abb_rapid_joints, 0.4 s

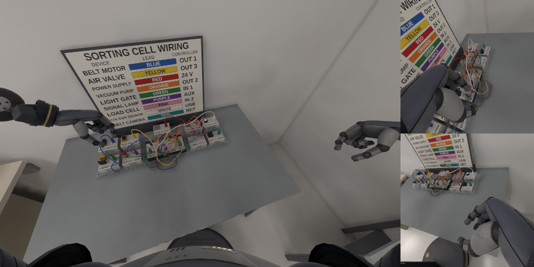R joints 66 103 -71 100 144 -76 -11, 343 -413 1155, -41 64 -65, 91 35 -22, 16, tips 15 25 124, 15 68 125, 7 44 74, -10 40 66, -21 39 59. L joints 71 91 -69 118 115 -56 -7, 411 305 1122, -19 -29 -94, -83 55 0, 16, tips 15 -25 125, 15 -68 126, 7 -44 74, -10 -40 66, -22 -39 60. Torso joints 789. Base. Head 0 50. Camera 126 0 1496, 64 0 -77, 0 -100 0
T_ROB_R: MoveAbsJ [66.1,103.2,-70.7,99.8,143.6,-76.0,-10.7], vmax, fine, tool0;
T_ROB_R: g_MoveTo 15.7;
T_ROB_R: Set_thumb [15.3,25.2,124.0];
T_ROB_R: Set_index [15.3,68.4,125.1];
T_ROB_R: Set_middle [6.6,43.5,74.3];
T_ROB_R: Set_ring [-10.2,40.0,66.2];
T_ROB_R: Set_little [-21.3,39.0,59.2];
T_ROB_L: MoveAbsJ [70.7,91.0,-69.2,118.1,115.4,-56.5,-6.6], vmax, fine, tool0;
T_ROB_L: g_MoveTo 15.8;
T_ROB_L: Set_thumb [14.9,-25.1,124.5];
T_ROB_L: Set_index [15.2,-68.3,125.6];
T_ROB_L: Set_middle [6.5,-43.6,74.3];
T_ROB_L: Set_ring [-9.7,-40.3,65.9];
T_ROB_L: Set_little [-21.5,-39.0,59.5];
Set_torso [789.3];
Set_base [0.0,0.0,0.0];
Set_head [0.0,50.5];

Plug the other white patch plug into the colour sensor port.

T_ROB_R: MoveAbsJ [66.1,103.1,-70.7,99.8,143.6,-75.9,-10.7], vmax, fine, tool0;
T_ROB_R: g_MoveTo 15.3;
T_ROB_R: Set_thumb [15.4,25.2,123.9];
T_ROB_R: Set_index [15.2,68.5,125.0];
T_ROB_R: Set_middle [6.6,43.3,73.9];
T_ROB_R: Set_ring [-10.3,39.9,66.2];
T_ROB_R: Set_little [-20.9,39.0,59.3];
T_ROB_L: MoveAbsJ [70.4,101.9,-72.0,105.1,137.7,-71.5,-11.6], vmax, fine, tool0;
T_ROB_L: Set_thumb [14.4,-25.7,124.5];
T_ROB_L: Set_index [15.1,-68.8,125.6];
T_ROB_L: Set_middle [6.5,-43.7,74.4];
T_ROB_L: Set_ring [-9.8,-39.6,65.3];
T_ROB_L: Set_little [-21.4,-39.1,59.5];
